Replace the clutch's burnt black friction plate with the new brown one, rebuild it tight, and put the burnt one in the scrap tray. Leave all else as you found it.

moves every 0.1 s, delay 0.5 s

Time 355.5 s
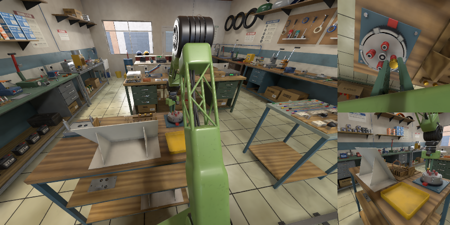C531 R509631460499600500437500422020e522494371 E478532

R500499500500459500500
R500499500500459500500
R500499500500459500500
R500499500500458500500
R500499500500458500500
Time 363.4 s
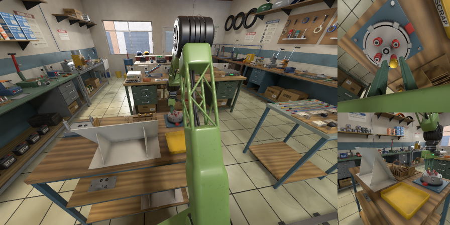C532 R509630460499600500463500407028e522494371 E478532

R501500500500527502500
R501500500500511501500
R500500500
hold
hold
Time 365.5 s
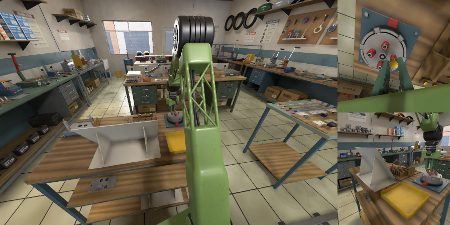C532 R509630460499600500438500421020e522494371 E478532

R500499500500459500500
R500499500500459500500
R500499500500459500500
R500499500500459500500
R500499500500459500500
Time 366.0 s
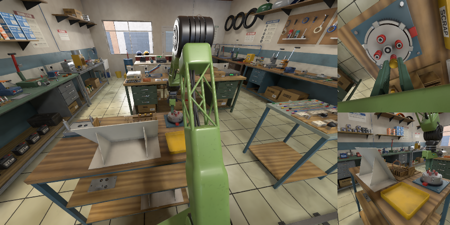C532 R509630460499600500511500401020e522494371 E478532

R500499500500459500500
R500499500501459500500
R500499500501459500500
R500499500500459500500
R500499500500459500500
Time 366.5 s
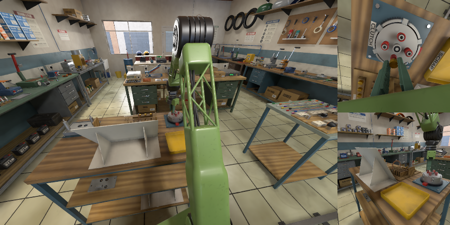C532 R509630460500600499578500437020e522494371 E478532

R500499500500458500500
R500499500500458500500
R500499500500459500500
R500499500500459500500
R500499500500459500500
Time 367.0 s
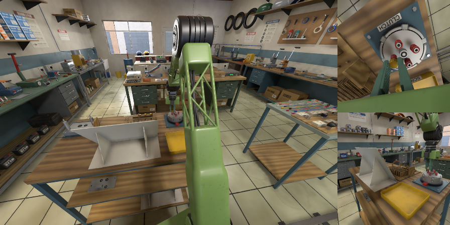C532 R509630460500600500600500509020e522494371 E478532

R500499500500459500500
R500499500500459500500
R500499500500459500500
R500499500500459500500
R500499500500459500500
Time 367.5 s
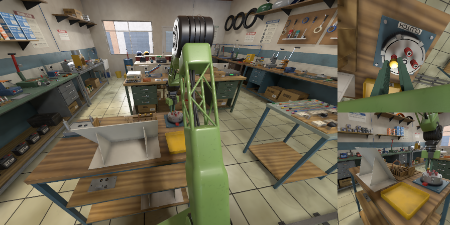C532 R509630460500600500564500577020e522494371 E478532

R500499500500459500500
R500499500500460500500
R500499500500460500500
R500499500500460500500
R500499500500459500500
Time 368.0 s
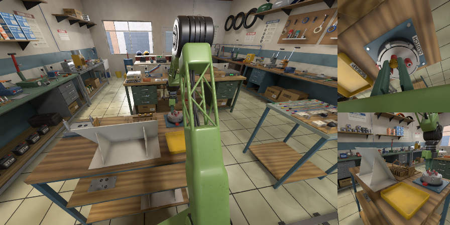C532 R509630460500600500492500600020e522494371 E478532

R500499500500459500500
R500499500500459500500
R500499500500469500500
R500499500500486500500
hold
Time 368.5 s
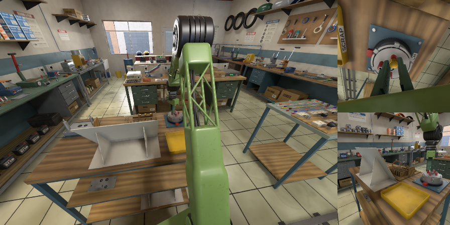C532 R509630460500600500426500567020e522494371 E478532

hold
R500499500500500500510
R500499500500500500508
hold
hold
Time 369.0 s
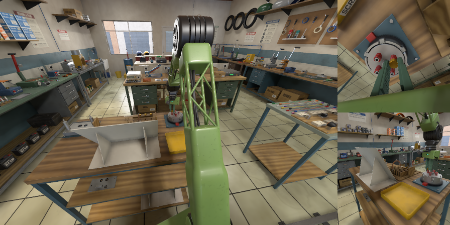C532 R509630460500600500402500522020e522494371 E478532

R500500500500504500500
R500500500500519500500
R500500500500533500500
R500500500500539500500
R500500500500540500500
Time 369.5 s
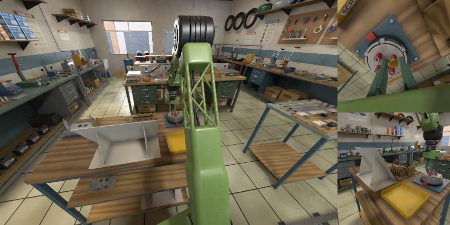C532 R509630460500600500402500522028e522494371 E478532

R500500500500540500500
R500500500500541500500
R500500500500541500500
R500500500500540500500
R500500500500540500500
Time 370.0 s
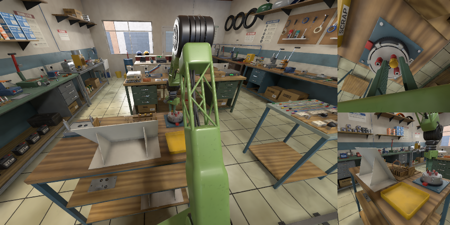C531 R509630460500600500429500571028e522494371 E478532

R500500500500540500500
R500500500500540500500
R500500500500540500500
R500500500499541500500
R500500500499541500500
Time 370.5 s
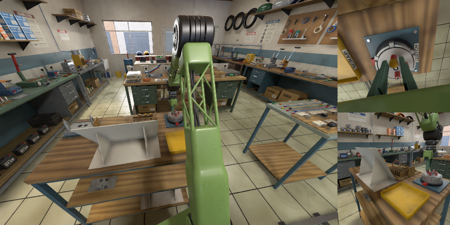C531 R509630460500600501490499600028e522494370 E478532

R500500500500540500500
R500500500500540500500
R500500500500534500500
R500501500500518500500
R500500500500505500500
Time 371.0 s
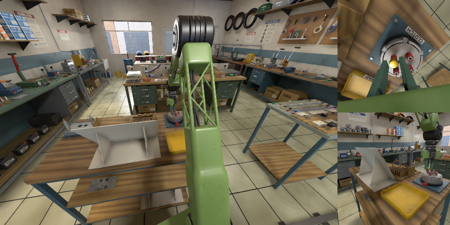C531 R509630460500600500562500578028e522494371 E478532

R500500500
hold
hold
hold
hold
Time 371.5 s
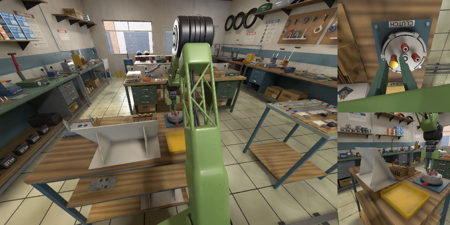C531 R509630460500600500594500535028e522494371 E478532

R500501500
hold
hold
hold
R500500500500500500472
hold
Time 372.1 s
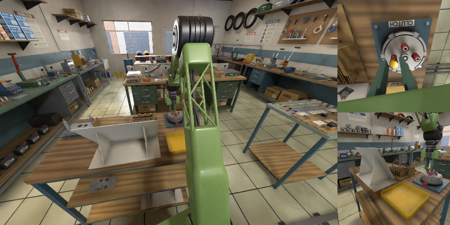C531 R509630460500600499594500535028e522494371 E478532

hold
hold
R500499500500494500500
R500499500500478500500
R500499500500465500500
R500499500500461500500
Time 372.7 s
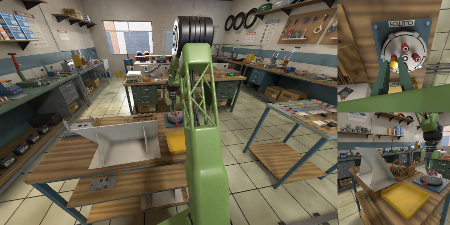C531 R509630460500600499593500535020e522494371 E478532

R500499500501460500500
R500499500501459500500
R500499500500459500500
R500499500500460500500
R500499500500460500500
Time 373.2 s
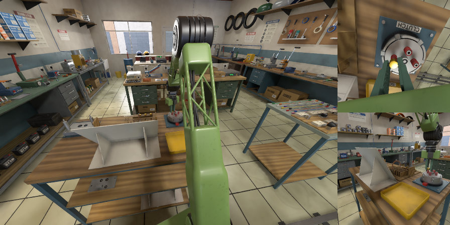C532 R509630460500600499569500572020e522494371 E478532

R500499500500460500500
R500500500500460500500
R500499500500459500500
R500499500500459500500
R500499500500460500500
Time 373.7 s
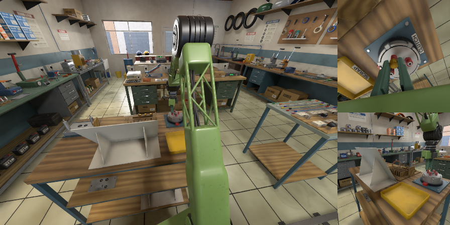C531 R509630460500600500500500600020e522494371 E478532

R500499500500460500500
R500499500500460500500
R500499500500460500500
R500499500500469500500
R500498500500485500500
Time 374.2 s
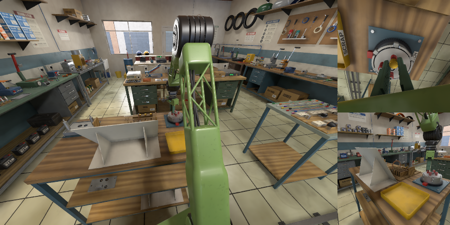C532 R509630460500600500426500567020e522494371 E478532

hold
hold
hold
R498491500500502500500
R495483501500507500500
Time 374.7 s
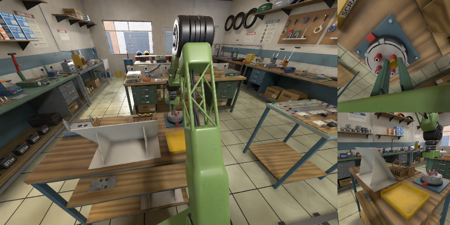C531 R509630460500600500403500522020e522494370 E478532

R485480502500517500500
R474484503500527500500
R465488504500532500500
R462491504500534500500
R460495505500535501500
R460496505500535501500
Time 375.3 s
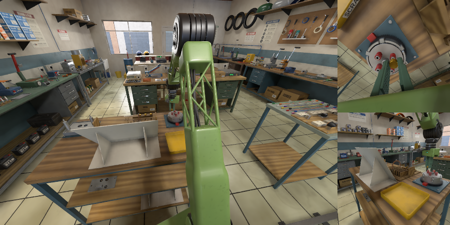C531 R507625460500600501405500530020e521492368 E478532

R461497505500535500500
R460498505500535500500
R460499504500535500500
R460500505500535501500
R460500505500535501500
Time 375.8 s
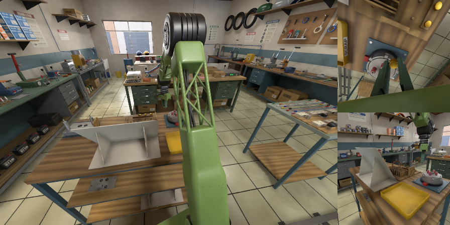C531 R488619462500600500440500580020e511494368 E478532

R461500504500535500500
R460501505500535500500
R460504505500535500500
R461505505500535500500
R460507505500535500500
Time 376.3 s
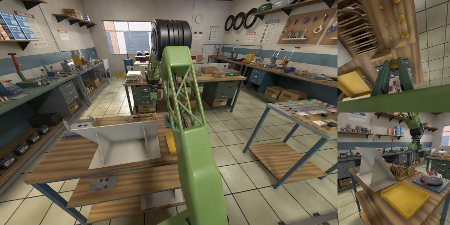C532 R466619465500600500501500600020e500498371 E478532

R460510505500536501500
R461513504501536501500
R463517504501536500500
R467521504500535500500
R473525504500533500500
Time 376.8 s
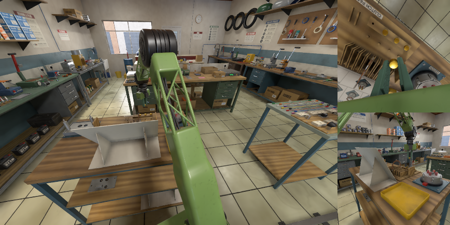C531 R445620467501600500563500578020e487505375 E478532

R480528503500531501500
R487531501501530501500
R494526500500523500500
R497518500500514500500
R499510501500507500500
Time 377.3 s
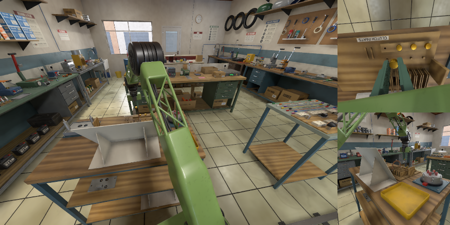C532 R425629469501600499597499522020e475515380 E478532

R499504500
hold
hold
R501505500
R501510499
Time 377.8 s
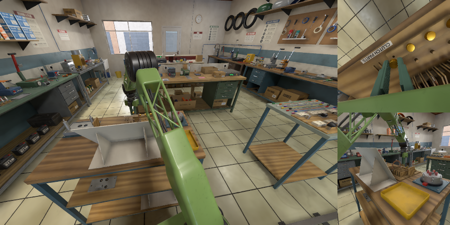C532 R420642470500600499598500481020e471521384 E478532

R500512499
R500510500
R500508500
R500507500
hold
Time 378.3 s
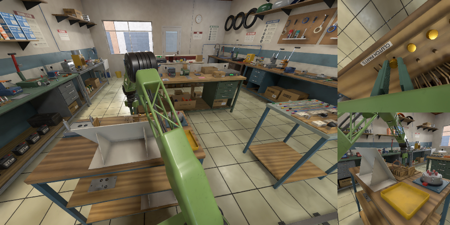C531 R420644470500600500598500480020e470522385 E478532

hold
R500500500
hold
R500500500500500500510
R500500500500500500507
